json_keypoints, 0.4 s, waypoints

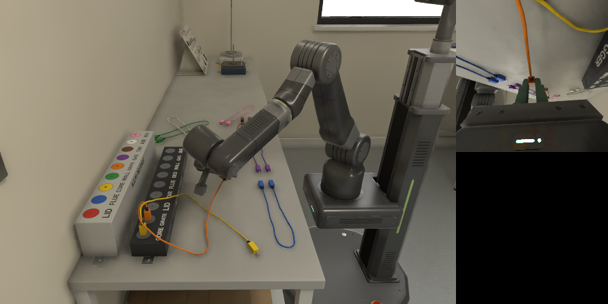R 493 223 57, -22 -63 -74, 94 -34 0, 13. Base. Camera 494 1053 567, -1 -89 -46, -100 1 0
{"arm": {"points": [520.0, 298.2, 146.5, 477.9, 228.3, 57.1, 508.8, 217.2, 57.2]}, "base": [0.0, 0.0, 0.000]}

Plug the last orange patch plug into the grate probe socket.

{"arm": {"points": [555.8, 279.8, 199.8, 536.4, 235.0, 89.7, 552.7, 224.0, 93.2]}, "base": [-0.2, 0.1, 0.000]}
